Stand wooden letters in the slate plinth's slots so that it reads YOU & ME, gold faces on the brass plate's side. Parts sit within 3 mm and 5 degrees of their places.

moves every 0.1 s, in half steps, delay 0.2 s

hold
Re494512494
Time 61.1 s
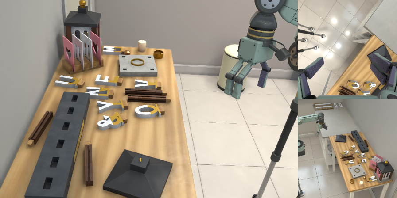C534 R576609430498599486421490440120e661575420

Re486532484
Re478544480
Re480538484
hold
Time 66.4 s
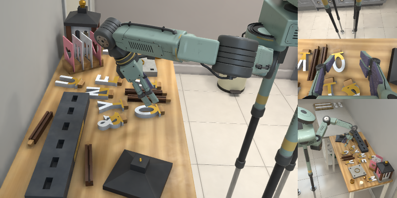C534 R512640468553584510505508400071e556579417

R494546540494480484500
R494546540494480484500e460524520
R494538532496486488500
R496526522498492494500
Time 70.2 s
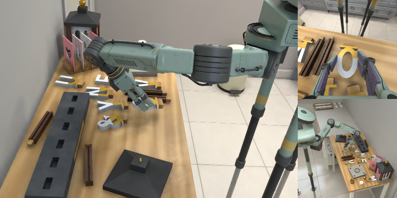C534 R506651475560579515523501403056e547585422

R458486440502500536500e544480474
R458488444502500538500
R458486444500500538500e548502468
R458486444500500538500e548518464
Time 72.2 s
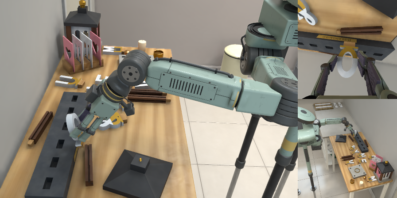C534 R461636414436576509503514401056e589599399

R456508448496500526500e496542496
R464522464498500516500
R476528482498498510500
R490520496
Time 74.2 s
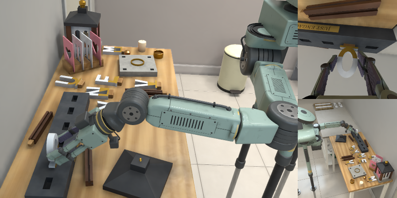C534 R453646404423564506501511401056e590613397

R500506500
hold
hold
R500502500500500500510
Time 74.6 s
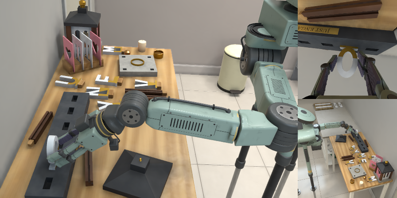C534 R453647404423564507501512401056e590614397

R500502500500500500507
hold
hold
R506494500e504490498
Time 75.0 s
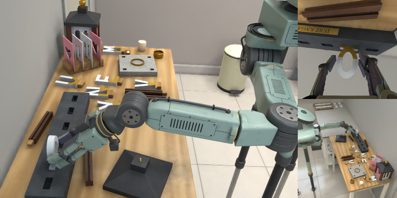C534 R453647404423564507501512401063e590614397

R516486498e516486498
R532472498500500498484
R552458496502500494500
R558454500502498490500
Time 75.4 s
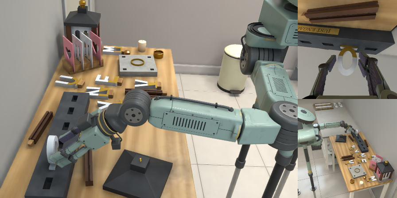C534 R456644404424564506501512401060e593611397

R550464510504496482500e522450502
R534482528506496474500e494440506
R518500550508494466500
R510512568508492462500
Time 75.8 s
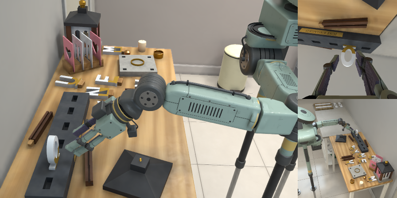C534 R467637407434574507506514401047e598602397

R506518576508492460500
R508518574506492462500e432450522
R508516576506492462500
R508514576504490462500
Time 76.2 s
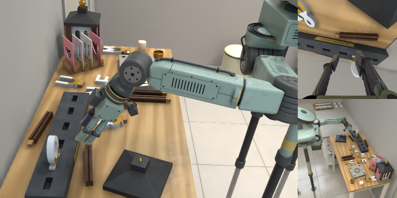C534 R468640421453588507515516403047e586592401

R508516576504490460500
R508516574502490460500e420474538
R508516574502490462500e420478542
R506514574502490462500e418484546
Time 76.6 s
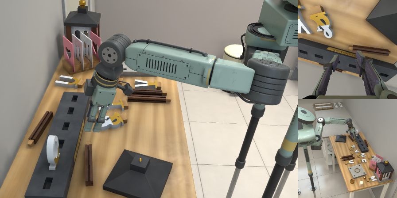C534 R470643437479597507527513404047e570586407

R508514574500490462500
R506518568500490464500
R506528552498490470500
R506536534498494478500
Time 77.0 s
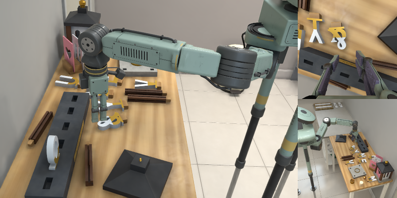C534 R471647453507599507537504407047e554584417

R504538516500496488500
R504534506500498494500
R502520500
hold
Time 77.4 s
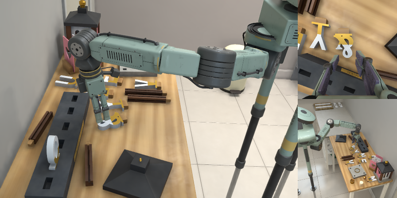C534 R472654456516599507540500408047e547588420

hold
R500512498e500500500
R500526498e496506500
R500536500e496514498
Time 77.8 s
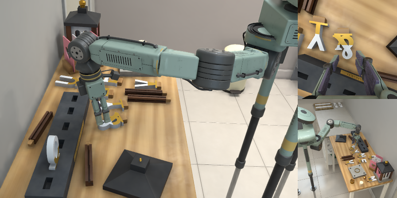C534 R472656456516599507540500408047e547588420

R500534502e496514498
R500526500
R500518500500500500476
R500512500
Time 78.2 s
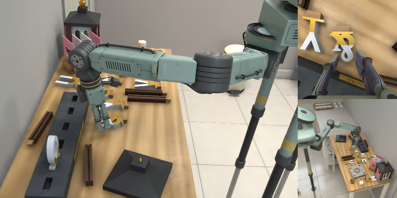C534 R472662456516599507540500408047e546591420

hold
hold
R500500500
hold
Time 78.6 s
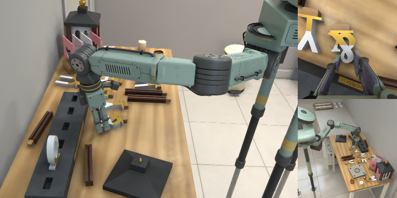C534 R472664456516599507540500408033e546592419

hold
hold
R500498500
R500490500
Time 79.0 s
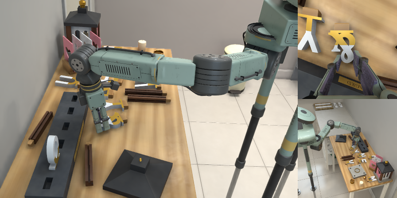C534 R472664456516599507540500408033e546592419

R500478500
R500466500
R500460500
R500464500
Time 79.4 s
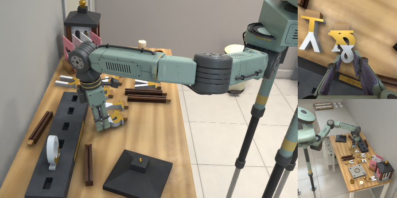C534 R472660456516599507540500408032e547590420

R500470500
R500484500
hold
hold
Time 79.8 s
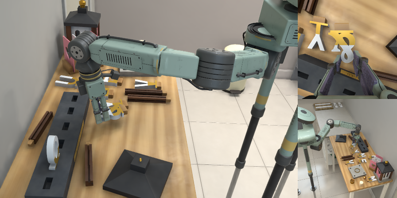C534 R472654456516599507540500408032e547588420

R494492494500502504500e506490500
R488482488500504512500e514486494
R484478484500504522500e530484482
R484480486502506530500e540486474
R484482488500508534500
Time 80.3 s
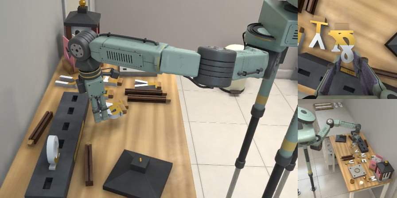C534 R471651455510599506538502408032e550586419

R484480488498508538500
R484478486498508538500
R484478486498508538500
R484480488498508538500
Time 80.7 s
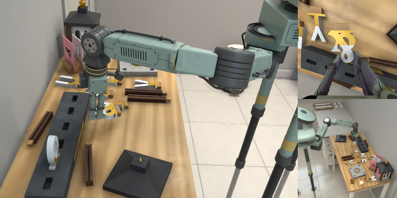C534 R467647452486599506532510406032e561584412

R484482488496508540500e556500474
R484480486496508540500e556502476
R486478486494508538500e554504478
R486480488494508538500e548510480
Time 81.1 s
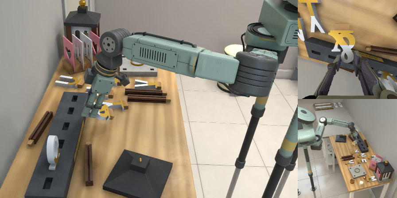C534 R464643449459591505522515404032e572584407

R484480488494506538500e544514482
R484480486494506538500e542516484
R486480486492506538500e540522484
R486480488490504538500
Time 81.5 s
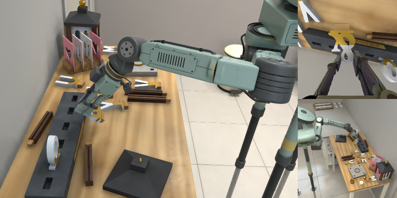C534 R461639447436577504513516402032e581586403

R486478488490504538500
R486478488490504538500
R486478486490504538500
R486478486490502538500
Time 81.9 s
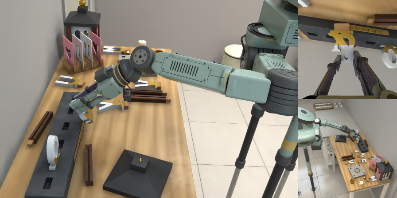C534 R457634444416554501505511401032e588595399

R484480486490502538500
R482490488490502538500
R480500490490500534500
R482512492492500526500
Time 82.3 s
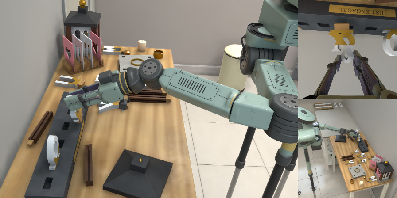C534 R454630441405530500501504400032e592615397

R484520496494500516500e496566510
hold
hold
R500500500
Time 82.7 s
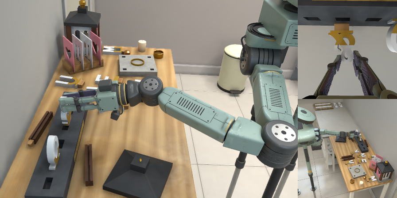C534 R451633440402517499501500400032e591630399

hold
hold
R500504498
R500508498
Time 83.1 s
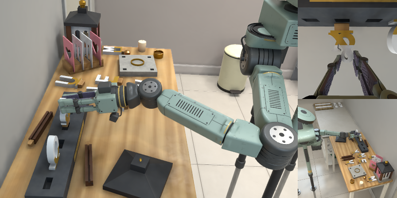C534 R451633440402517499501500400032e591630399

R500512500
R500512500
R500512500
R500512500
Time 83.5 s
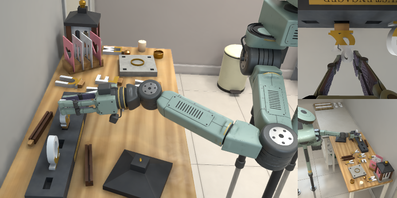C534 R451635440402517499501500400032e591632399

R500512500
R502514500
R502510500
R502512500
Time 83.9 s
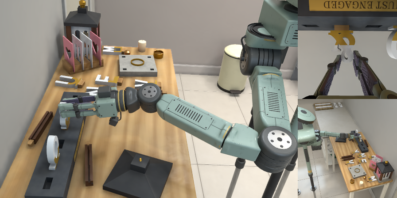C534 R451637440401517499501500400032e592635400

R502510500
R502510500
hold
R500504500
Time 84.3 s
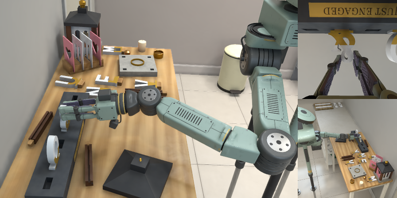C534 R451640440401517499501500400032e592637400

hold
hold
R500504500500500500510
R500504500500500500507
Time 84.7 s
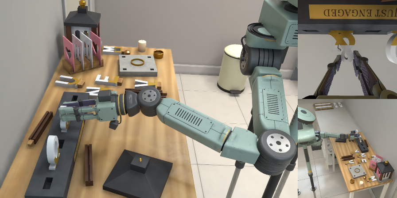C534 R451640440401517499501500400032e592637400

hold
hold
R510498502
R524496502
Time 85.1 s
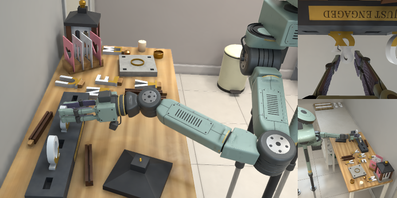C534 R451640440401517499501500400040e592638401

R542492502e536486494
R560488504500500498500e554482492
R560490520500500496486e544482494
R542494542500502494500
